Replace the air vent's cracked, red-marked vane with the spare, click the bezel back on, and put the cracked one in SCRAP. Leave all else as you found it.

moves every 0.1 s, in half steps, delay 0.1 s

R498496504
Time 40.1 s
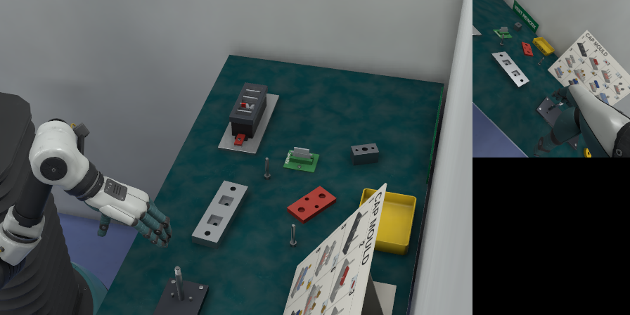C542 R442763496500600500600500491096t515488623i521606624m504606625r487607622l472604602e372780496

B500499503
B500497511
B501495522
B502492534
B502489544
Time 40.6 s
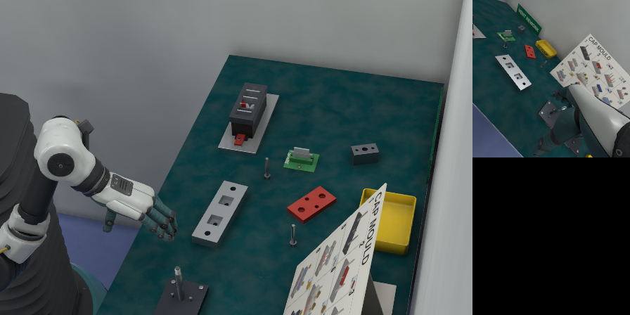C542 R446763501500600500600500497096t515488623i521606624m504606625r487607622l472604602e377780497

B503487554
B503486562
B504484569
B504482575
B504481579
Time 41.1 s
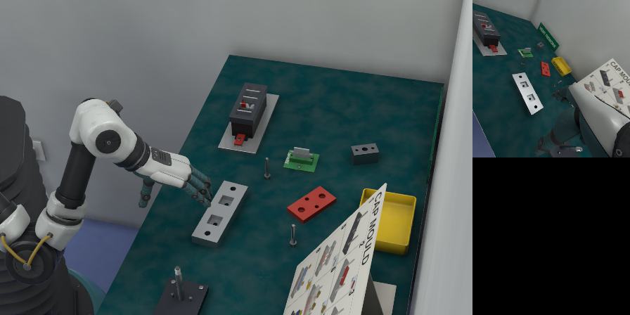C542 R463763522500600500598500520096t515488623i521606624m504606625r487607622l472604602e396780503

B504481582
B505481582
B505481582
B504482579
B504482575
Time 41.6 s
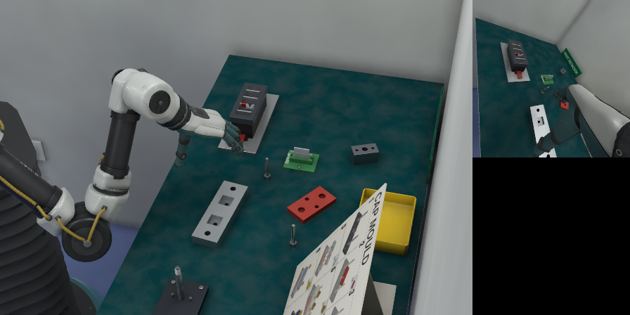C542 R476763554500600500588500548096t515488623i521606624m504606625r487607622l472604602e418780517

B504484568
B503485562
B502488554
B502490545
B502492534
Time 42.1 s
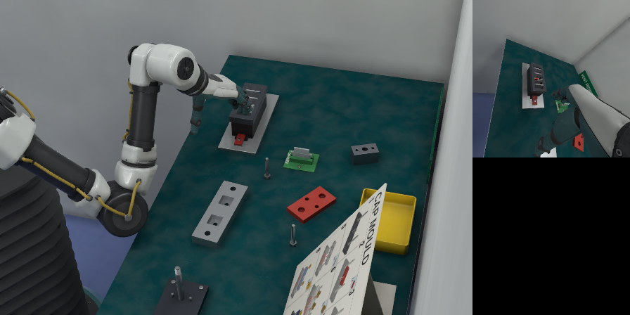C542 R479763579500600500576500566096t515488623i521606624m504606625r487607622l472604602e431780531

B501494522
B500497511
hold
hold
hold
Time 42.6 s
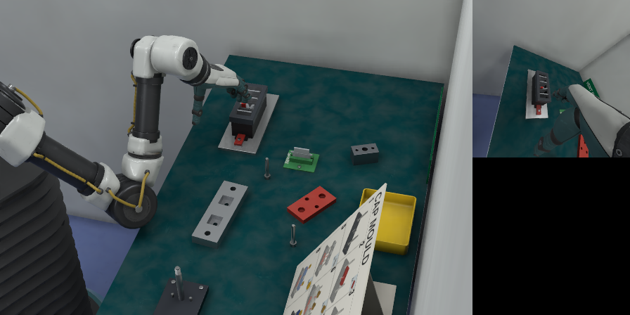C542 R479763584500600500573500569096t515488623i521606624m504606625r487607622l472604602e433780533

hold
hold
hold
Ri501500500r500487501l500497502
Ri502500500m501500500r500460494l502476507
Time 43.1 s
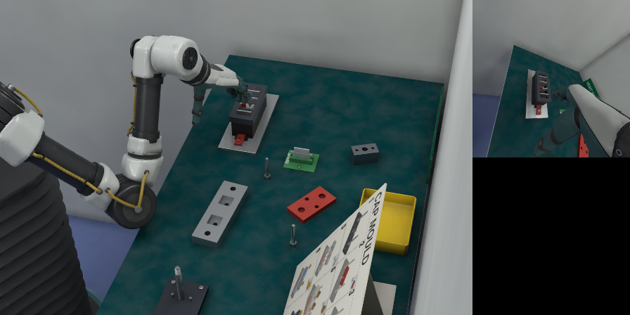C542 R479763584500600500573500569096t515488623i521606624m504606625r487604622l472604603e433780533

Ri502500500m502500500r502439468l506444494
Rm502500500r503450451l507439465
Rr502476453l504462454
Rr501496474l501491465
Rr500500491l500501488
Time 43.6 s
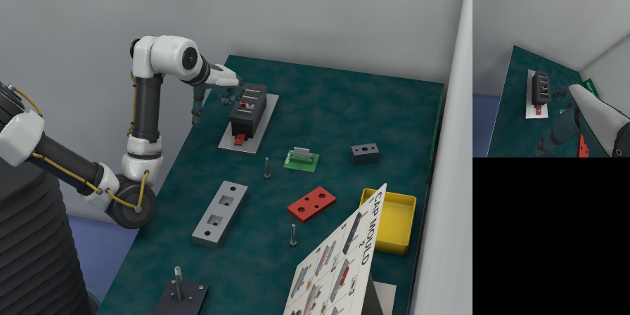C542 R479763584500600500573500569096t515488623i523606624m506606625r490540568l478538565e433780533

Rt500502501i501497501m500498500r500500498l501501495
R511498500t500512501i500485501m500488500
R532498500t500511501
R561502504500502500500t500513501i500489500m500488500
R584506511500506500500t500509501i500499500m500496500r500500499l500500499
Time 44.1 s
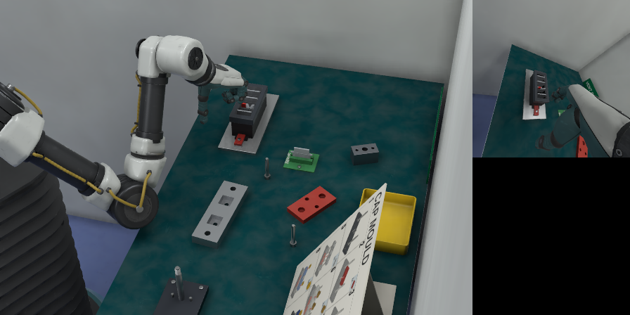C542 R485764584500600500573500568077t515500624i523590625m506594625r490540566l479539560e435778531

R588508523501524498500t500501500i500499500
R575508537501546498500t500510500i500494500m500495500
R549508550501560498500t500498499i501500500m500499500
R526506558498566499500t500512500i500494500m500493499
R506506559499568497500t500496500i500502500m501500500r500500501
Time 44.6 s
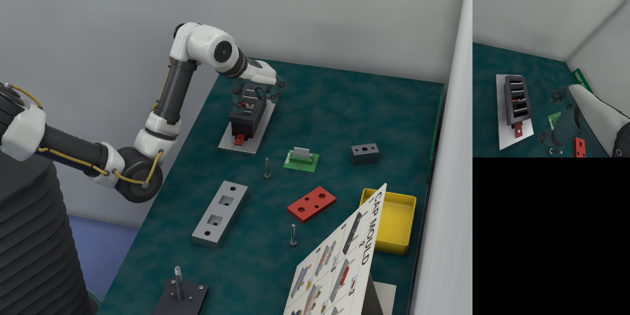C542 R502767593499600501592501539066t515507625i524588626m506589625r490540566l479539559e433775554

R495506560499568497500t500497500
R484508560499568497500
R479510563498568499500m500501500
R475516557498560499500
R475520550498550499500
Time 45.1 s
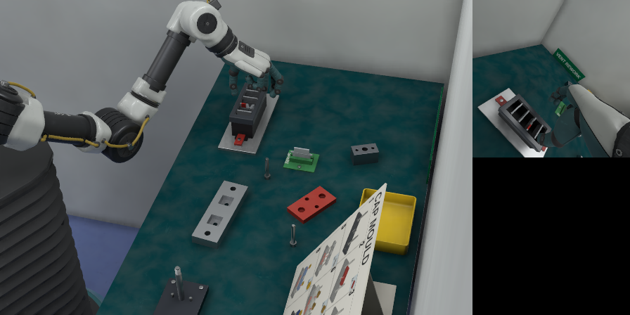C542 R499770608500600500599500484069t515505625i524589626m507589625r490540566l479539559e421769577

R480516533501532498500
hold
hold
R498496499500500500500
hold
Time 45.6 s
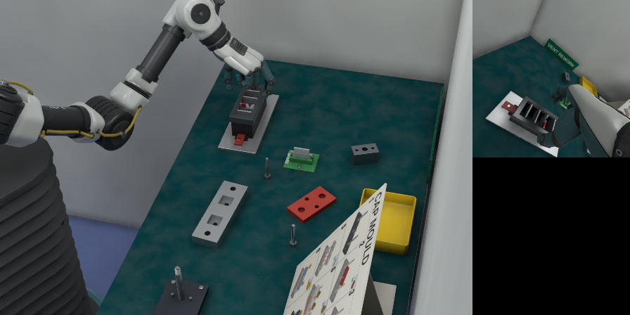C542 R497772612501600500595500470069t515505625i524589626m507590625r490540566l479539559e418768581

hold
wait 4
R496494500
hold
hold
hold
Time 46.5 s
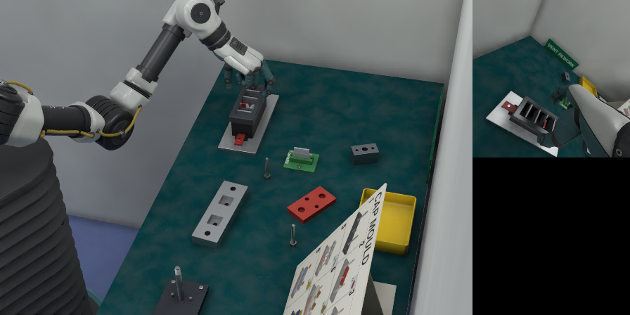C542 R497772612500600500595500470069t515505625i524589626m507590625r490540566l479539559e418768581

R498518499
R498538499499500502500
R497550497
R496542498
R496526498
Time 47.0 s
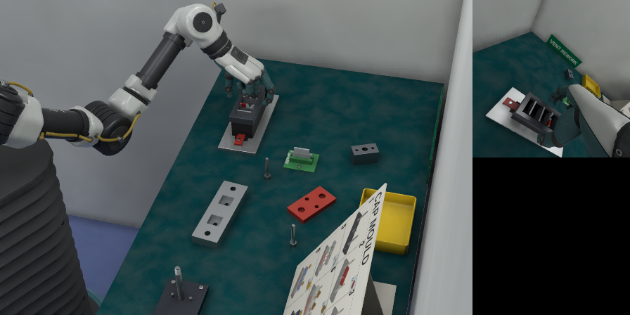C542 R497780612499600500595500470069t515505625i524589626m507590625r490540566l479539559e417771579

R497510501
hold
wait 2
Rt500504500i500496500m500495500
hold
Ri500496500m500495500
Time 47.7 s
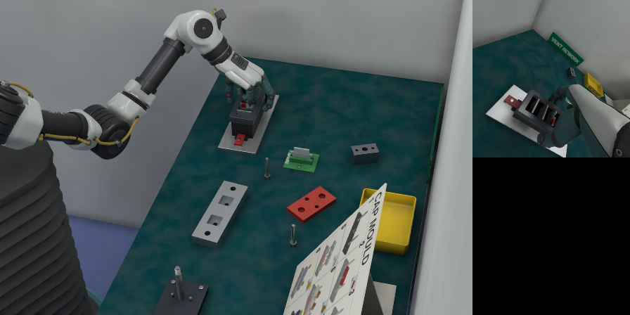C542 R497782612499600500595500470066t515506625i524587626m507587625r490540566l479539559e416772579

Rt500504500i500496500m500495500
Ri500496500m500495500
Rt500503500i500496500m500495500
Rt500504500i500500499m499500500
Rt500504500i500501500
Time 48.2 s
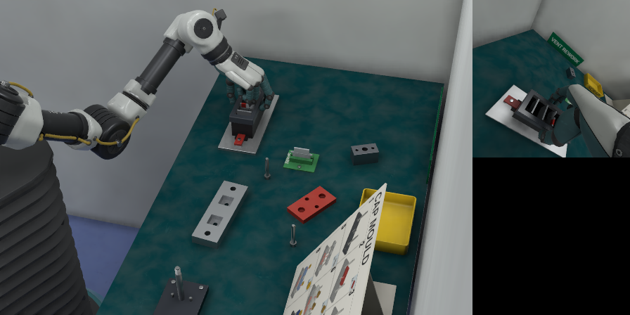C542 R497782612500600500595500470055t515511625i524582625m507582626r490540566l479539559e416772579

Rt500504500m500501500
Rt501515498i499491500m500490498r500500498l500501499
Rt502533492i499481497m500480495r500500497l501501498
Rt504546483i498473494m499473491l501501497
Rr500500497
Rt505548482i498473494m499473491r500500497l500500498
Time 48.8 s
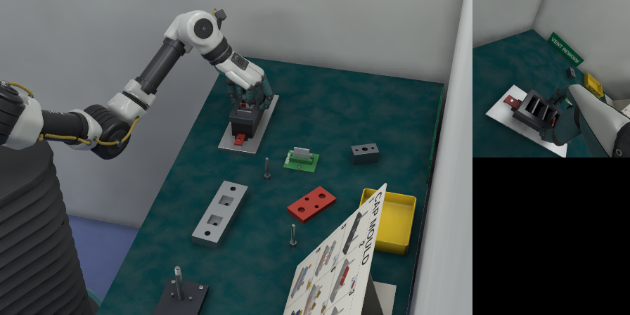C542 R497782612499600500595500470050t515515624i524580625m506580625r490540563l479540557e416772579

Rr500500497l500500498
R497492501r500500497l500500498
R497484501501502498500
R496476500r500501497l500501498
R496462500
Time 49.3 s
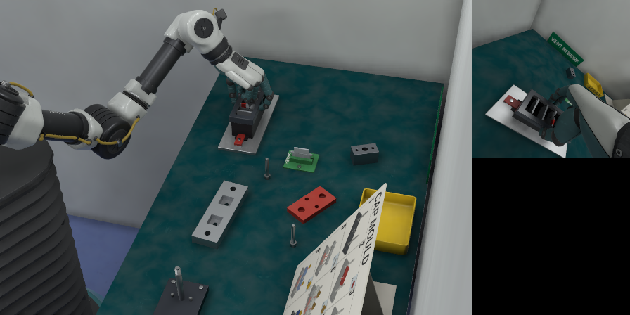C542 R497782612499600500595501469050t515515625i524580625m507580625r490540559l478540554e416772579

R497450501
R512456498r500501498l500501498
R540462493
R573468487
R596482483r500502499
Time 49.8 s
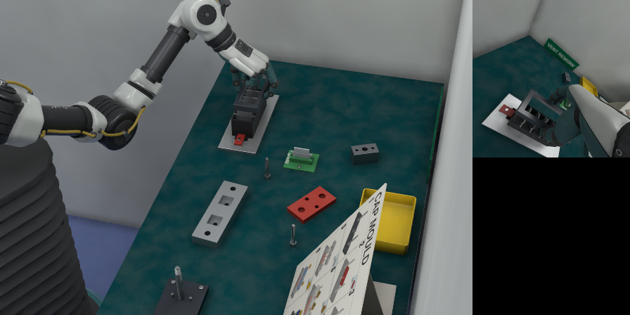C542 R504772611500600500595500469050t515515625i524580625m507580625r490541556l478542551e424765580

R605506482
R599534485
R574562487
R542582493
R516582498
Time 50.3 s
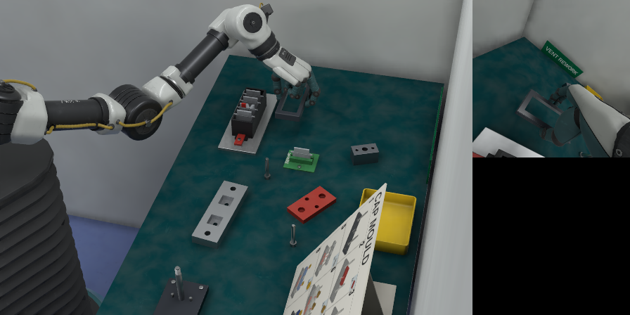C542 R525782607499600500595501469050t515515625i524580625m507580625r490543556l478542551e435757575

R502566501
R497546501
R496532500
R496520500
hold
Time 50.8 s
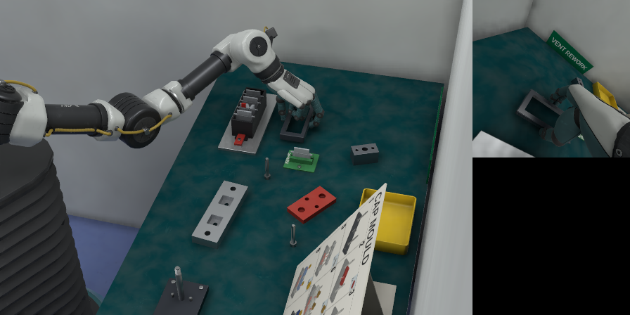C542 R526794607500600500595500469050t515515625i524580625m507580625r490543556l478542551e434761573

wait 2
Rt503538489i498480497m499480495
Rt501513498i499493499m500493499
Rt500499500i500501500m500501500
Rt500497500i500503500m500503500
Rt500496500i500505500m500505500
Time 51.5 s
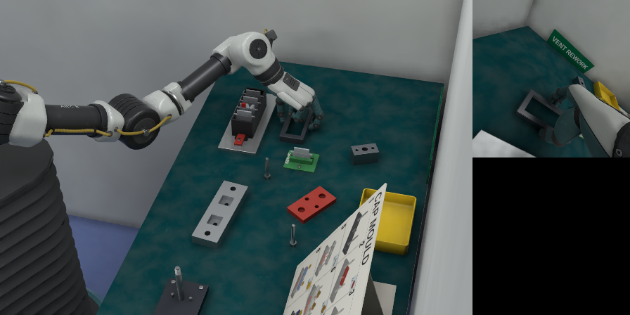C542 R526795607500600500595500469055t515512625i524582625m507582625r490543556l478542551e434761573

Rt500487499i500513500m500513500r500498504l500498504
Rt500490500i500509500m500509500l500499503
Rt500495500i500502500m500502500r500498507l501498506
R498494499t500501500l501500503
R498484499t500503500i500497500l500500503
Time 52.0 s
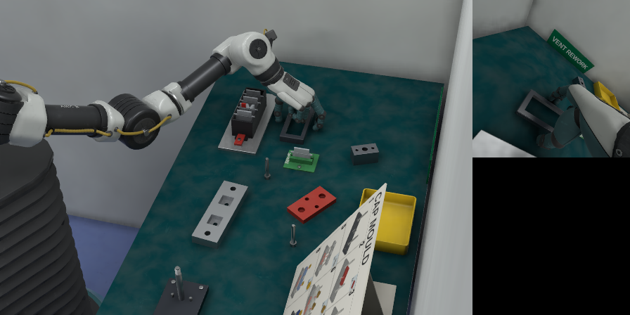C542 R526795607500600500595500469072t515503624i524590626m507590626r490540563l479539557e434761573

R498470499r500500502l500500502
R497462501r500500502
R496464500
R496474500r500500502l501500501
hold
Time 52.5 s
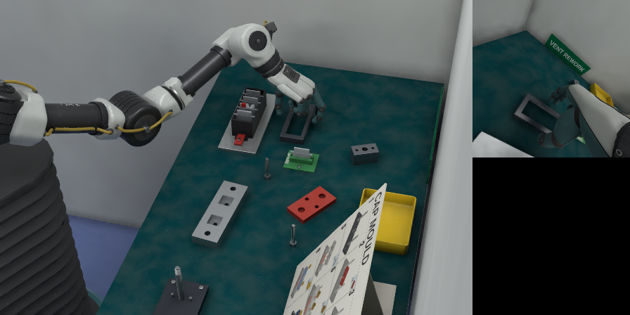C542 R525788607500600500595500469070t515504624i524589626m507589626r490540565l479539559e435759574

hold
hold
R498466499500496500500t500506500i500495500m500494500
R496438500501488498500t500512500i500488500m500488500
R487422499502468496500t500512500m500488500
R475436498502448494500t500511500i500488500m500488500
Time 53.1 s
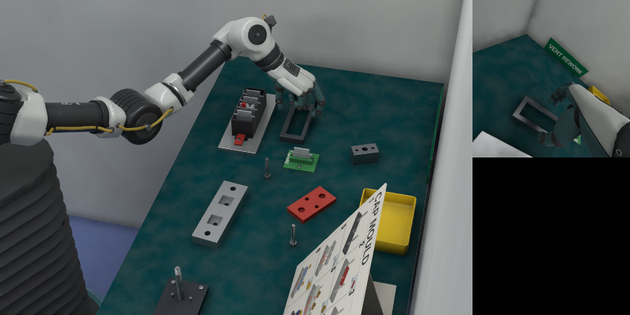C542 R525781608501600501597500474054t515512625i524581626m507581626r490540566l479540559e435759574

R464450498502436494500t500510500i500488500m500487500
R459464500503432493500t500509500i500487500m500487500
R454476501503432493500t500510500i500487500m500487500
R452486500503430493500t500511500i500494500m500494500
R452490500504430495500t500505499m500498499
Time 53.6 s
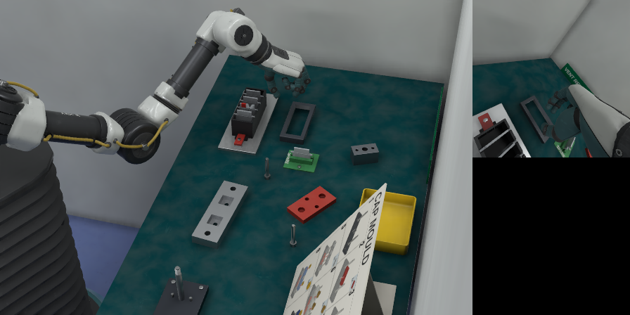C542 R517772608505600504596494527020t515527625i524562626m507562626r490540566l479540559e433769564

R452494500504432495500t501511497i499492498m499493497r500500499l500500499
R450496501504432495500t500503500i500497500m500498500r499500500l500499500
R450498501505432493500t501513496i499493497m500493497r500500499l500500499
R448498500505432493500t503527488i497487494m499487494r500500497l500500498
R446502499504434495500t499497501i500503501m500502501r500500501l500500501
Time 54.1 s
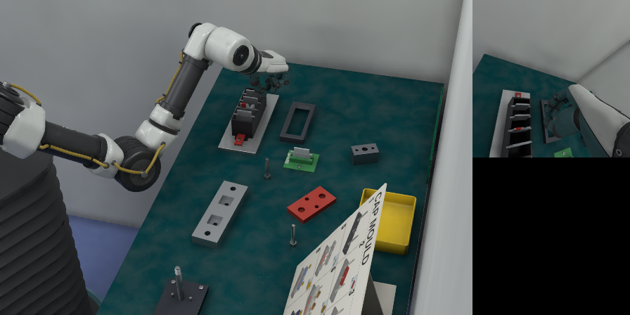C542 R506771608507599510565488575000t516541622i523555624m506555623r490540566l479539559e435775549

R448510500502440496500r500500501
R456518501503450497500
R471514501503470499500
hold
hold
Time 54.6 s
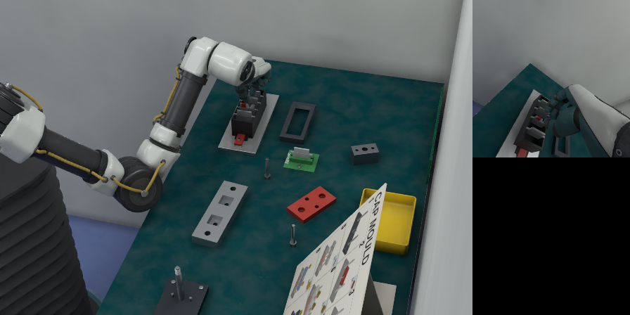C542 R496775608505599515530485594009t515535624i523559626m506559625r490540566l479539560e436776541

R500496500500500500500
hold
hold
hold
R497510501
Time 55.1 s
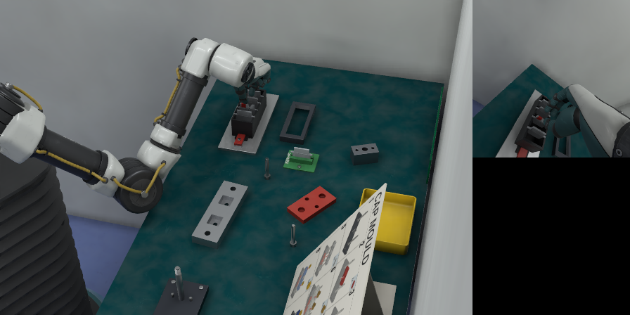C542 R496774608505599515530485594009t515535624i523559626m506559625r490540566l479539560e436776541

R497524501
R497534501
R497528501
R497518501
hold
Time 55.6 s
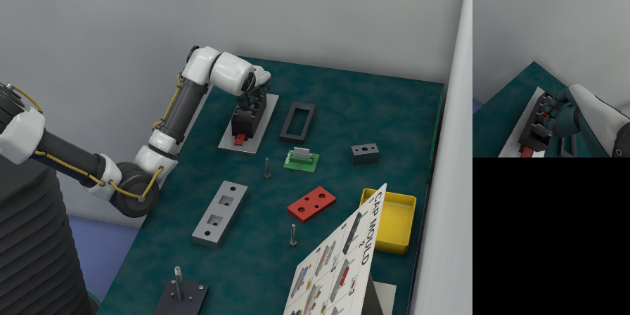C542 R496781609505599515530485594009t515535624i523559626m506559625r490540566l479539560e433779540

hold
hold
Rt500504500i500494500m500495500
hold
Rt500504500i500494499m500495500
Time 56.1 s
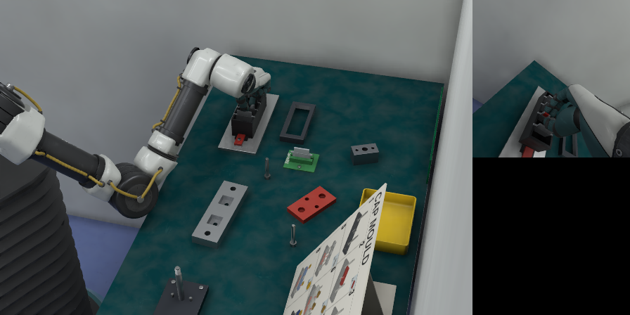C542 R496781609505599515530485594003t515537624i524555626m506555625r490540566l479539560e433779540

Rt500504500i500495499m500495500
Rt500502499i500498499m500499499
Rt501508497i499496499m500497498r500500498l500500498
Rt502513495i498495498m499496497r500500497l501500497
Rm499495497
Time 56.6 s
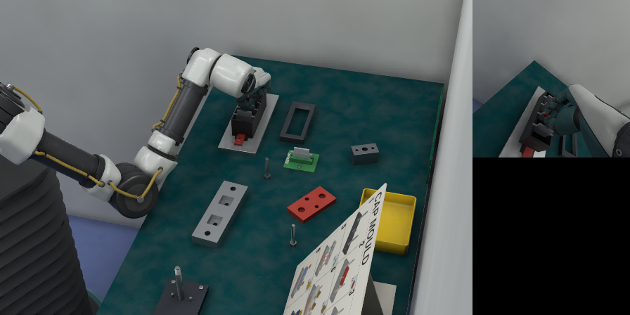C542 R496781609505599515530485594000t515539624i524553626m506553625r490540564l479539558e433779540

R498494499i499494497m499494497r500500497l501501497
R498482499r500500497
R498466499i499494498l500500498
R496446498r500500497l500500498
R490436492
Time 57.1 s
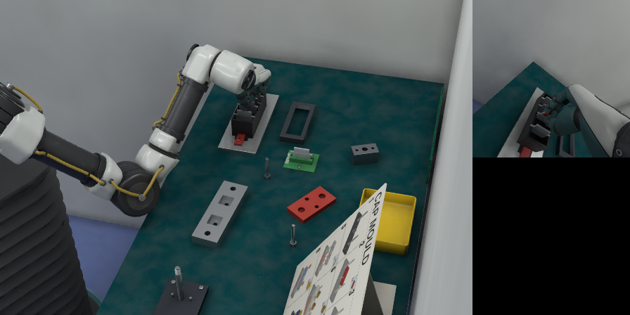C542 R496776608505599515530485594000t515539624i524553625m506553625r490540560l479540555e435777540

R471442460497498501500r500501497l500501498
R452458426
R442478405495500502500
R442490405495500502500t501512496r499501498l500501498
R449498425495500502500
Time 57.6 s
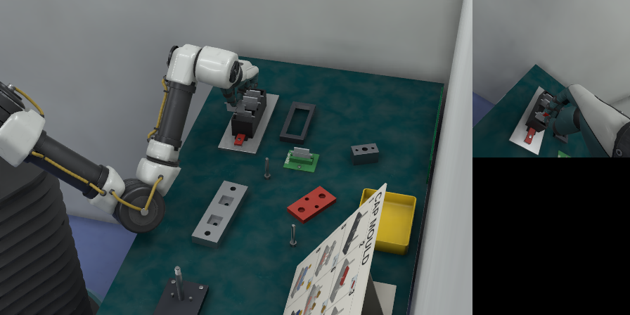C542 R487768592505599512530487595000t515539624i524553625m506553625r490541557l479541552e439773516

R462502450497500503500
R476504473497500503500r500502499
R482502480
R484502481
R483502478
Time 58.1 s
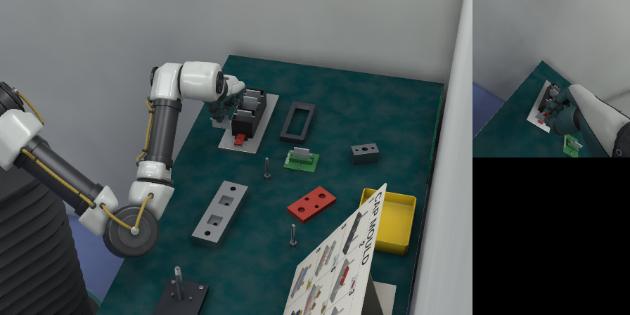C542 R481769583503599509530490595000t515539624i524553625m506553625r490543556l478542551e439763495

R485502479499500502500
R485502479
R488502478
R485504479498500499500
R483526482497500501500e507338440
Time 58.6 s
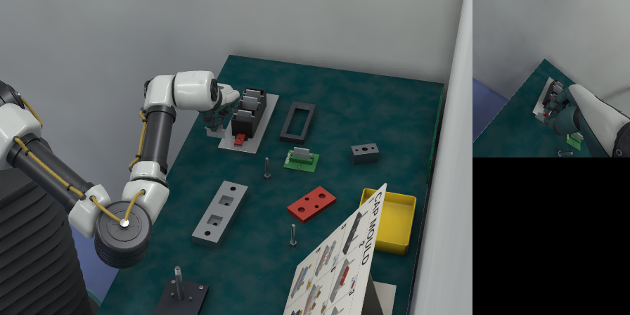C542 R478770577503600509530491595000t515539624i524553625m506553625r490543556l478542551e440740477

R479560487497498501500e502388468
R487576490e486498486
R496566494500500500500e469608502
R500542500e466626510
R499518502e480574511
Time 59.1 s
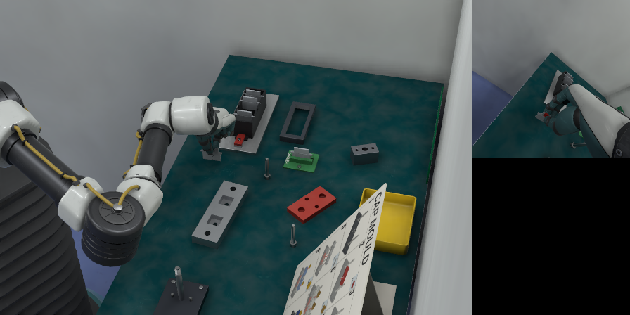C542 R475785575502600508530492595000t515539624i524553625m506553625r490543556l478542551e436742474

hold
hold
hold
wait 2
R498498504
hold
